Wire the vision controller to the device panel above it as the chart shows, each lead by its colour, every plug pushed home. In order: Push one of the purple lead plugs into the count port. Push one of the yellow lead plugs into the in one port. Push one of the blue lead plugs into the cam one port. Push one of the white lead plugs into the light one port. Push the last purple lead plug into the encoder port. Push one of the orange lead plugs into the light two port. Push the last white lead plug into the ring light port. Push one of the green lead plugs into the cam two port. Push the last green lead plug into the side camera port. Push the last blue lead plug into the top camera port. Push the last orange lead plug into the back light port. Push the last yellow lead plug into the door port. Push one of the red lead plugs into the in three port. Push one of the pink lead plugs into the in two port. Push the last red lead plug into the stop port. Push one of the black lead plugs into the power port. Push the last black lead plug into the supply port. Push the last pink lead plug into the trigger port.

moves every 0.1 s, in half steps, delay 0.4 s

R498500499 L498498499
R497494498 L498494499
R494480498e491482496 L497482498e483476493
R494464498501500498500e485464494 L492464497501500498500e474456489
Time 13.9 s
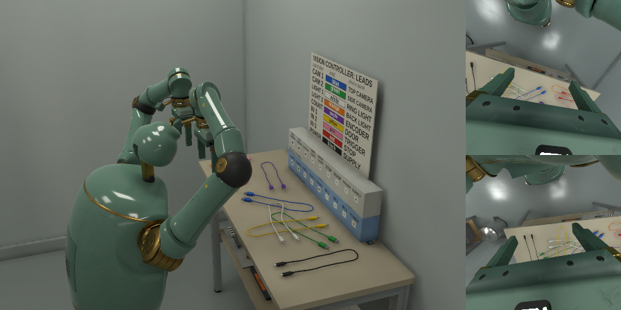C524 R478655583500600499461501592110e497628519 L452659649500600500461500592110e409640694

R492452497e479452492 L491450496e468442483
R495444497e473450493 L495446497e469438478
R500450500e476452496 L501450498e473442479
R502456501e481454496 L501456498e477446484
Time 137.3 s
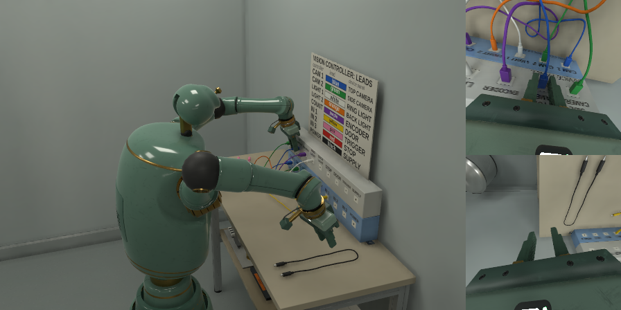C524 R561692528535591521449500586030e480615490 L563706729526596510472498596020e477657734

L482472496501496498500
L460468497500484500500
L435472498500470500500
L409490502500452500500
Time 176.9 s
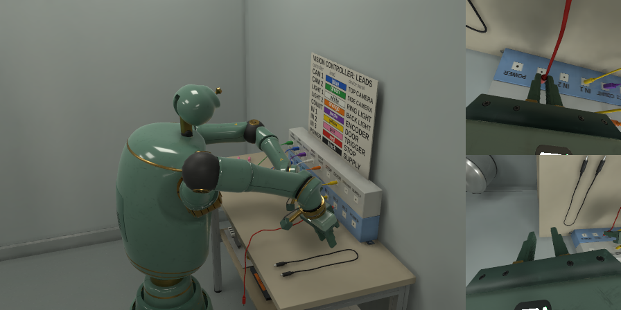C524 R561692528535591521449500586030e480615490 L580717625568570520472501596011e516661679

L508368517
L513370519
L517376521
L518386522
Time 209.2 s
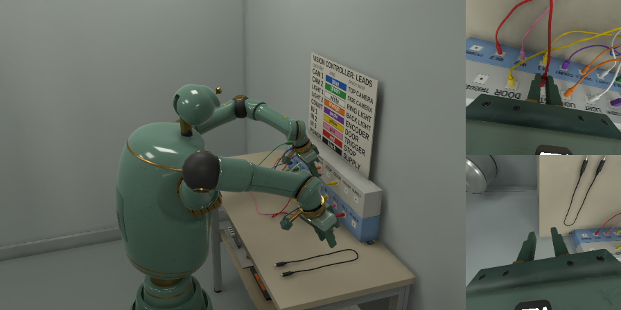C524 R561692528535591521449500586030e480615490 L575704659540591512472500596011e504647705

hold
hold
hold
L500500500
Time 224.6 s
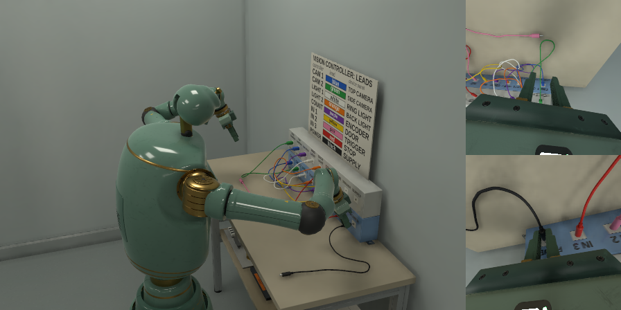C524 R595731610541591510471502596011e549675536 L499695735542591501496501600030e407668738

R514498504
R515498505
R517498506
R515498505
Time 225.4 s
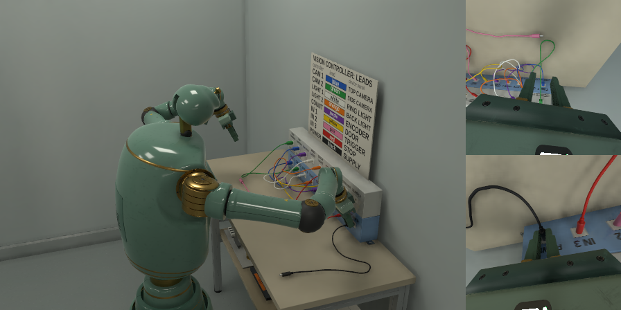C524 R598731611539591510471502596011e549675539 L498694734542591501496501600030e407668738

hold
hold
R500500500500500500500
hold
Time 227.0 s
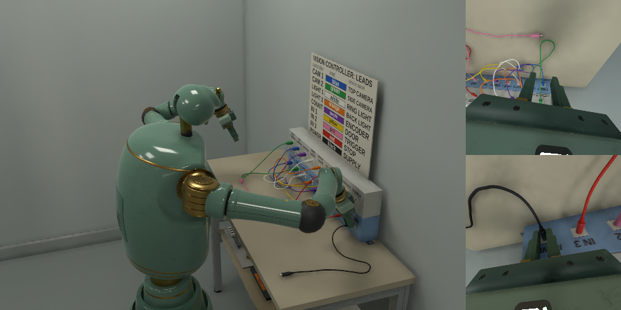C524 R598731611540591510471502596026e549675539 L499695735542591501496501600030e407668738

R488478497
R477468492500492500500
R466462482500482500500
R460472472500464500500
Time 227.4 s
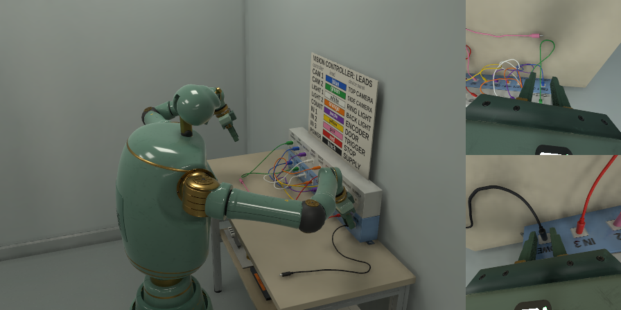C524 R598731611540591510471502596026e549675539 L499695735542591501496501600030e407668738

R456486466497446501500
R456498462496436503500
R455502459498432504500
R455504459498432504500
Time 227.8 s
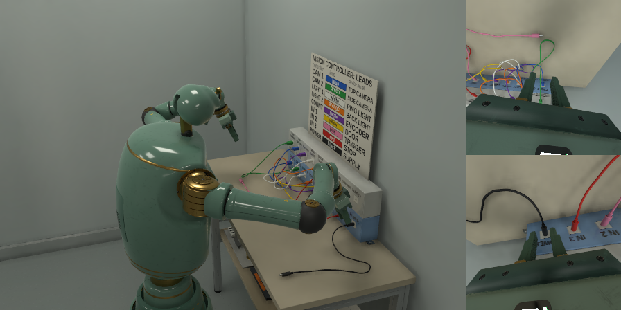C524 R592724609539591514462502592026e549672533 L499695735542591501496501600030e407668738

R455504459497430501500
R455504459497430501500
R453504458497430501504
R456506457496430500500
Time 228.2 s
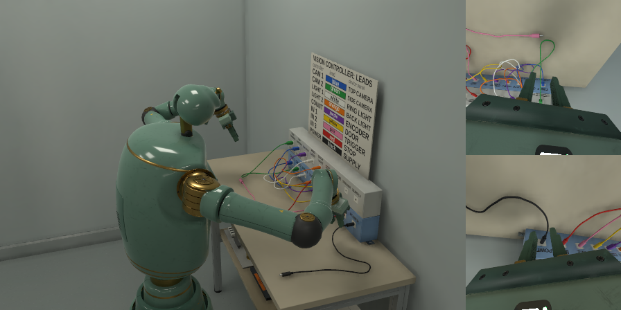C524 R583724600527592529423502564026e543674518 L499695735542591501496501600030e407668738

R456506457496430500497
R455504459495430502500
R452504460496430500500
R453504458496430500500
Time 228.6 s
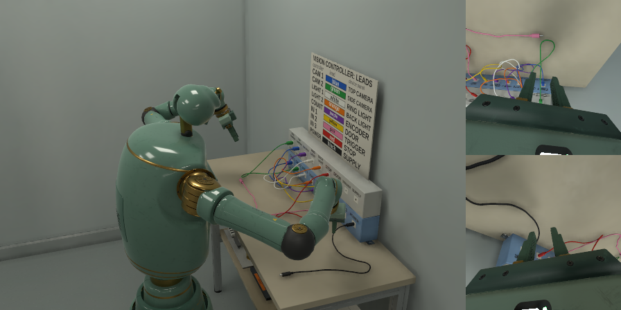C524 R573725591508593536401502517030e537675507 L499695735542591501496501600030e407668738

R453506458496430500500
R455506459496430498500
R455506459496430498504
R453504458496430498500
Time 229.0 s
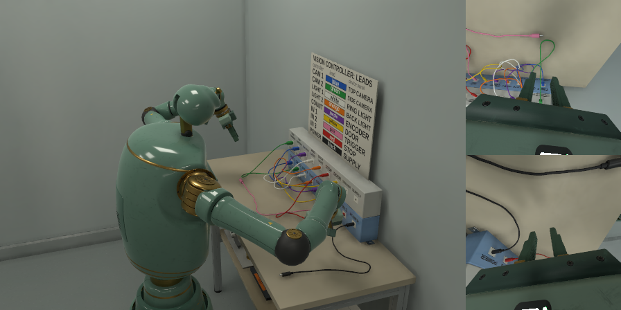C524 R563726582490594533406502465027e533675502 L499695735542591501496501600030e407668738

R453504458496430498497
R453506458496430498500
R454506456495430496500
R456506457497432496500
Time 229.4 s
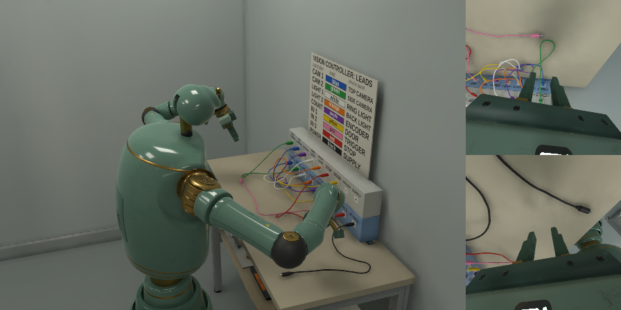C524 R555726574477594523432502427031e530675499 L499695735542591501496501600030e407668738

R457508460497434496500
R462518467498444499500
R472530476498458499500
R484534486498476499500e496506498
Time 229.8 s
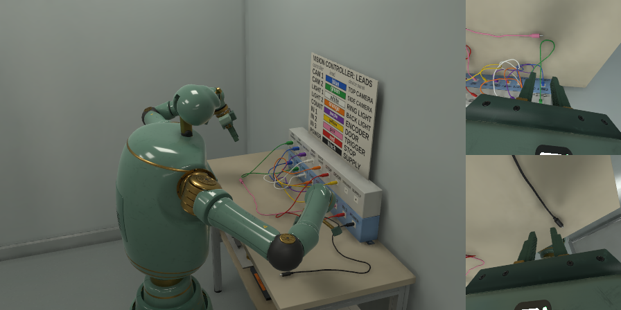C524 R544727564471596506485501401028e528675496 L499695735542591501496501600030e407668738

R494530493
R499518497500498500500
hold
hold
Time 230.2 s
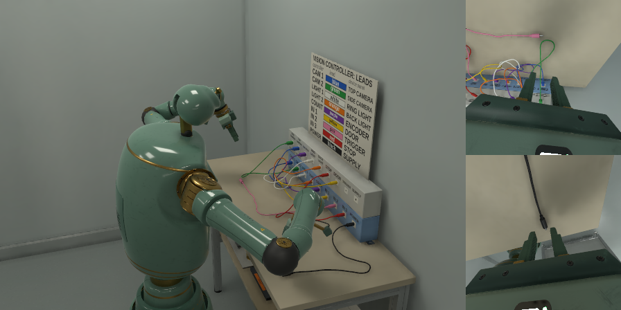C524 R536732558472596494522500402028e525676494 L499695735542591501496501600030e407668738

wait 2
R500508500501500498500
R499518502501498498503
R499526502
R500528500501498498496
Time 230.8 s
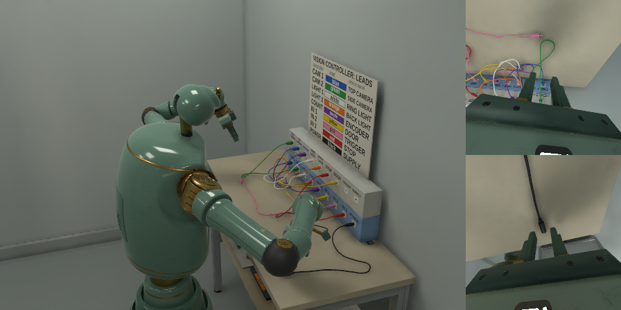C524 R536736557472596493524500403028e525677494 L499695735542591501496501600030e407668738

R498522499
R498514499
R500506500
R500504500498500499473
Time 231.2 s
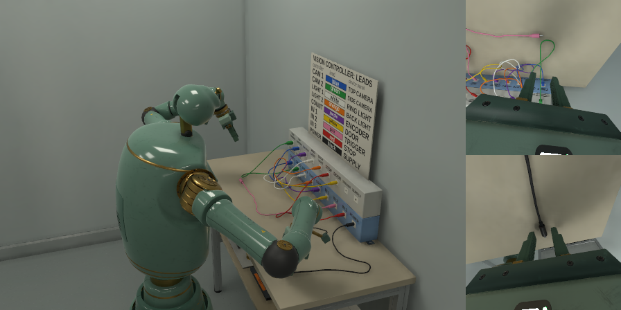C524 R536738558473596493525500403031e525679494 L499694735542591501496501600030e407668738

hold
hold
hold
R499504502502500501500
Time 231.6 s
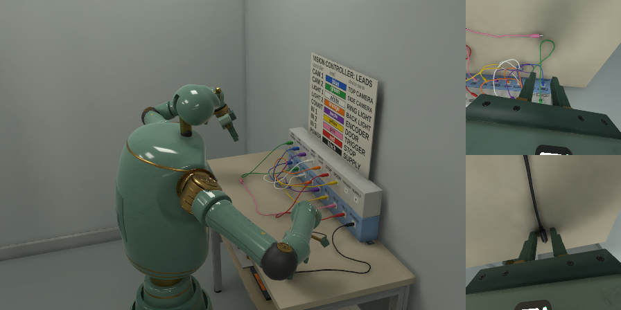C524 R536742558474596493526500403027e524680494 L499694735542591501496501600030e407668738

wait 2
R503490504
R505474504
R508444506500510500500
R512420508500524500500
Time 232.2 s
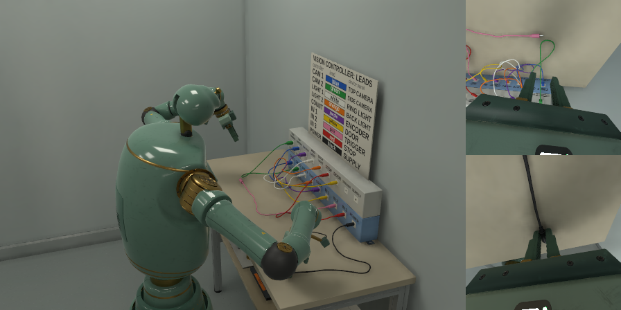C524 R536742557474596493526500403011e524680494 L499694735542591501496501600030e407668738

R515408511500542500500
R516402514501558503500
R517398517501566503500
R516400518501570503500
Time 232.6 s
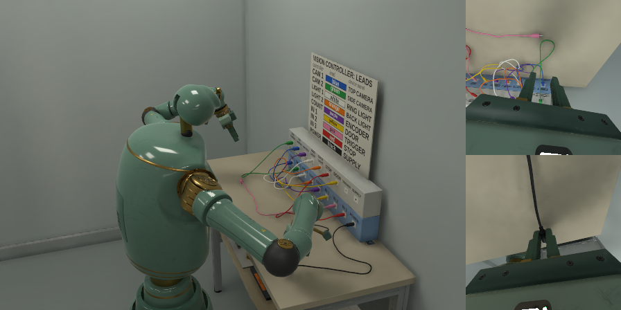C524 R538734558474596495520500402011e525678494 L499694735542591501496501600030e407668738

R518408519501572503500
R522422524501572503500
R527448528501572503500
R530472534500572500500
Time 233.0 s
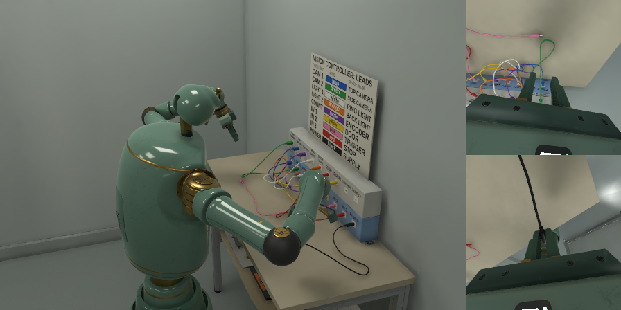C524 R542712562474596507477500403011e525668493 L499694735542591501496501600030e407668738

R536488537500572500500
R538496537502572501500
R538498537502572501500
R537498539500572500500
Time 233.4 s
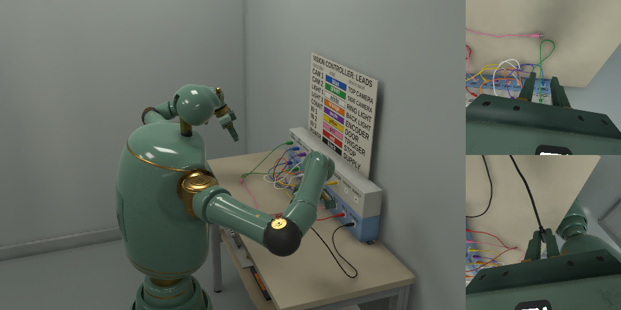C524 R547698567480596519429500429011e526662493 L499695735542591501496501600030e407668738

R537500539501572498500
R537500539503572499500
R535498538502570501500
R535498538500570500500
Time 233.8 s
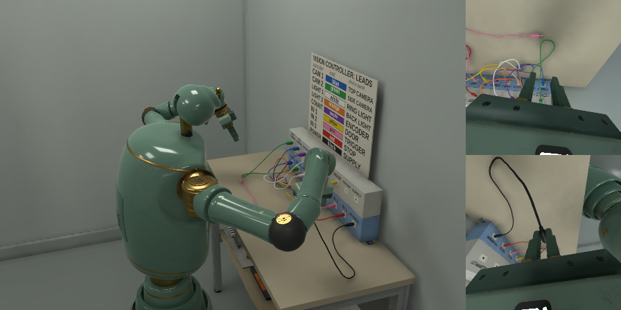C524 R554698575491596526404499470011e529660496 L499695735542591501496501600030e407668738

R537500539500572500500e526474539
R537500539500572500500
R540500541500572500500
R544506547503570499500
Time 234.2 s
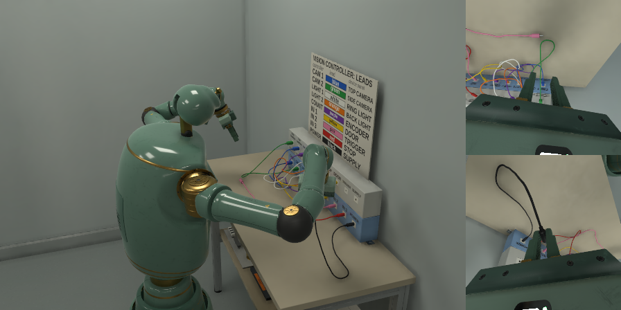C524 R562698583506596526403499524011e534658502 L499694735542591501496501600030e407668738

R556518559503564499500
R568530567500556500500
R573536565500542500500
R570534553501528498500
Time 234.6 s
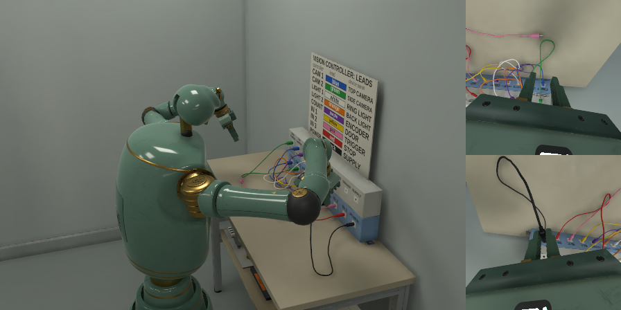C524 R572698593520596517435500576011e540652513 L499694735542591501496501600030e407668738

R552524531501514498500
R532514513
R514506502
hold
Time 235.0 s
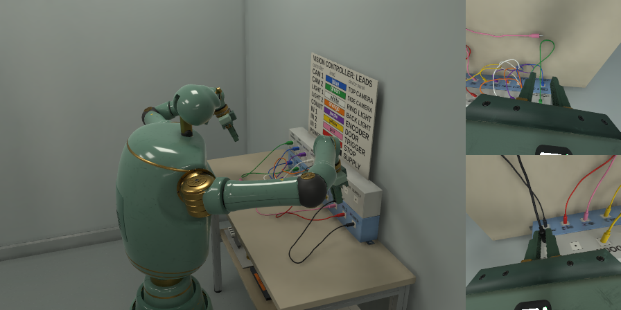C524 R587705607525596508468500595011e548651532 L499695735542591501496501600030e407668738

hold
hold
hold
hold
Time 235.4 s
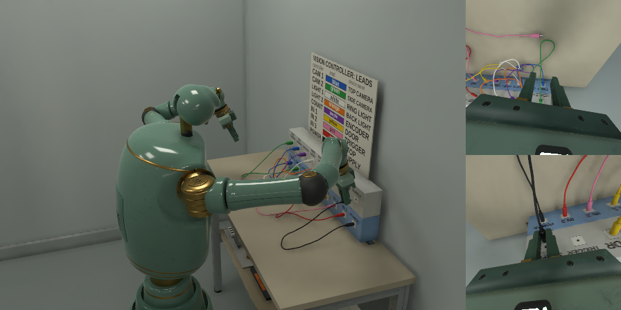C524 R593708610526596507471500596011e550654539 L499695735542591501496501600030e407668738

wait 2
R502496496497500501500
R504496497
R506498501498500499500
R508500502
R509500500
R510498502
R509498504
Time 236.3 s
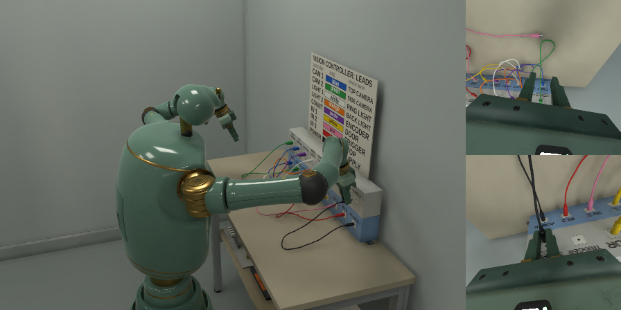C524 R594707610526596506471501596011e550653540 L499695735542591501496501600030e407668738

R509498504
R510498502
R510498502
R512498503
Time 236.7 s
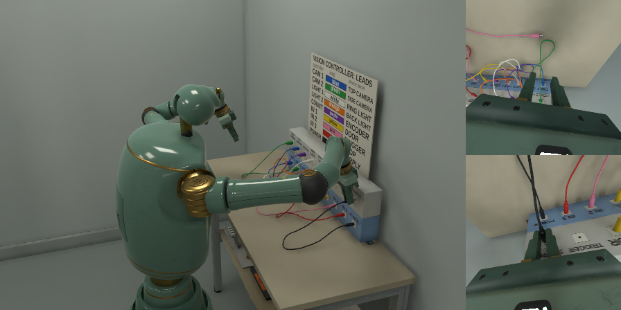C524 R596707610526596506471502596011e550654541 L499695735542591501496501600030e407668738

R515498505
R517500506
R517500506
R502500501500500500500
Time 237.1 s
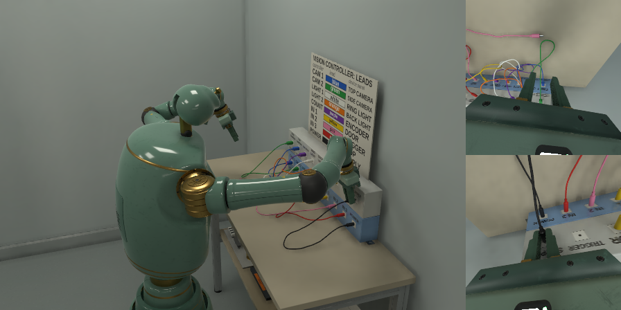C524 R597707611525597506471502596011e550654543 L499694734542591501496501600030e407668738

R502500501501500498500
hold
R502500501
hold
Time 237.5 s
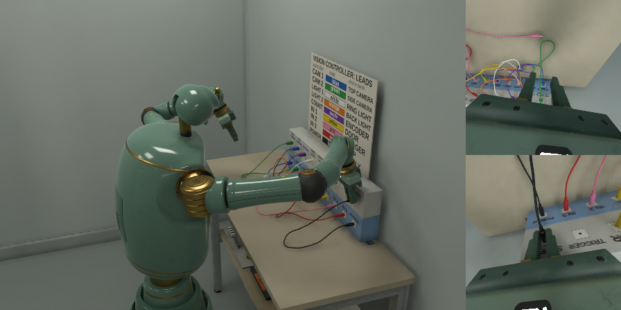C524 R598707611524597505471502596011e550654545 L498694734542591501496501600030e407668738

hold
R500500500500500500500
hold
hold
hold
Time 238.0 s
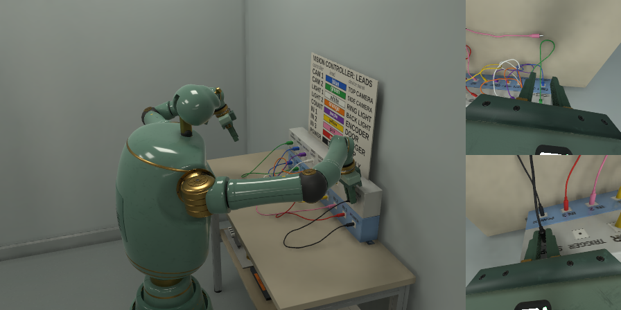C524 R598707611525597505471502596011e550654544 L499694735542591501496501600030e407668738

R500500500500500500515
R500500500500500500514
hold
R496488500501500498500
R489474499502500496500
R471464511502492496500
R448458526501480498500
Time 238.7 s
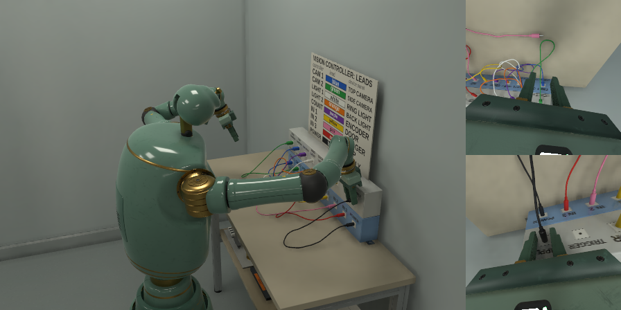C524 R599707611525597505471502596026e550654544 L499695735542591501496501600030e407668738

R424468550502464496500
R404482574503450495500
R394494590504442495500
R389498596504438495505
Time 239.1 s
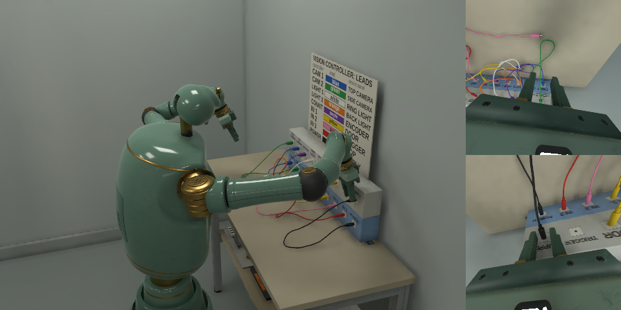C524 R596703612526596507469502595025e550652543 L499694735542591501496501600030e407668738

R388498598506436496500
R386496597508436497500
R386498597508436497497
R386498597507436499500
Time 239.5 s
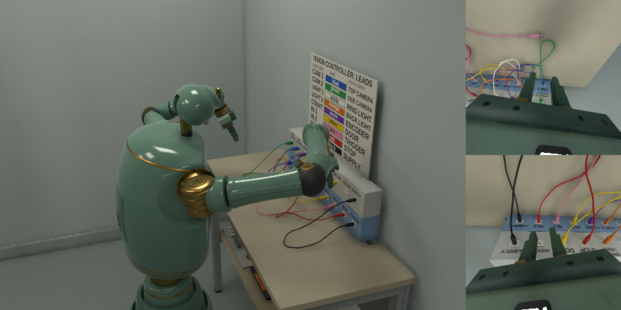C524 R576698627525595518439502579025e550650546 L499695735542591501496501600030e407668738

R388498598507436499500
R388498598509436500500
R390498594508438502500
R397496589508442502500
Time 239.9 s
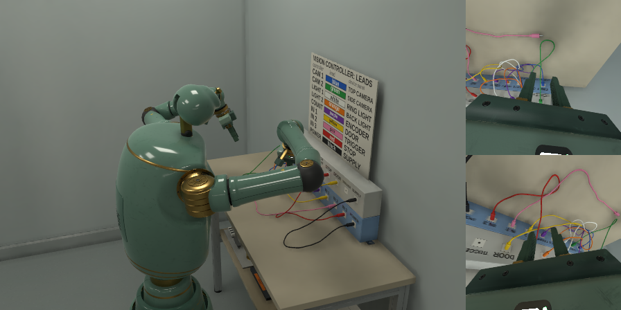C524 R552698648516593532409501541027e550653558 L499694735542591501496501600030e407668738

R419498570508456502504
R445500547505470503500
R471498524504484502500
hold
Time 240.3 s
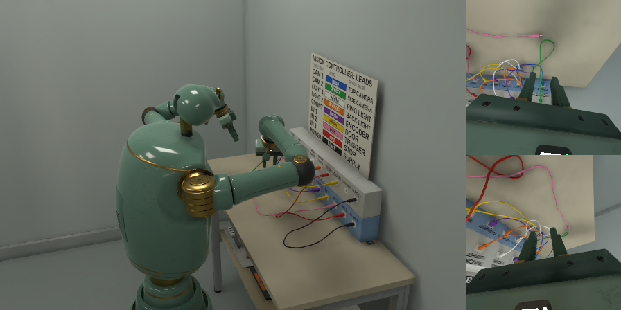C524 R527697669498592540400500495027e546658578 L499695735542591501496501600030e407668738

hold
R500500500
R500500500500500500503
hold
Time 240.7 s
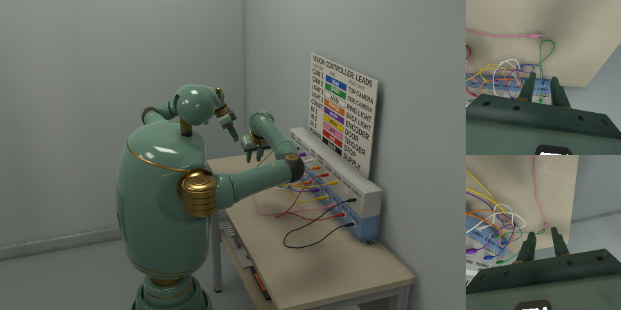C524 R514697680487590541405499470031e541661589 L499695735542591501496501600030e407668738

R500500500500500500494
hold
R498498499
hold
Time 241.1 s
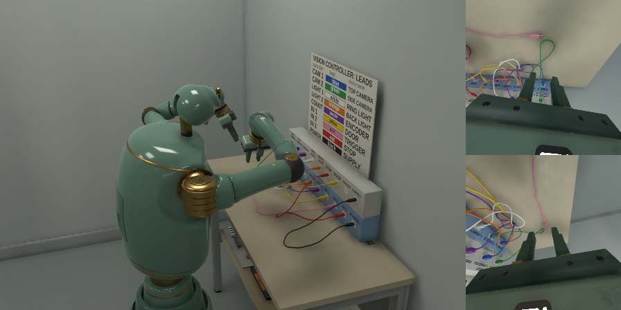C524 R514697680486590541405499470034e541662589 L499695735542591501496501600030e407668738

B500504500
B500512500
B500522500
B500531500
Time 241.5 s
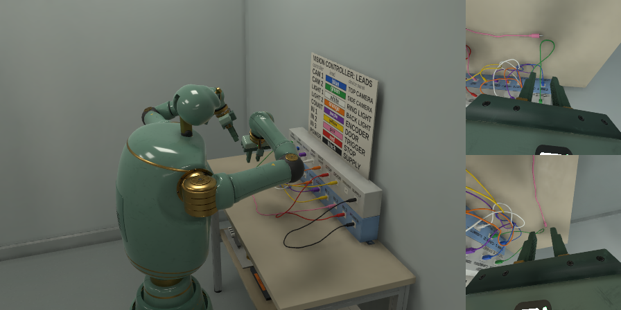C524 R514697681486590541405499470028e541662589 L499695735542591501496501600030e407668738

B500538500
B500542499
B500545499
B500546500
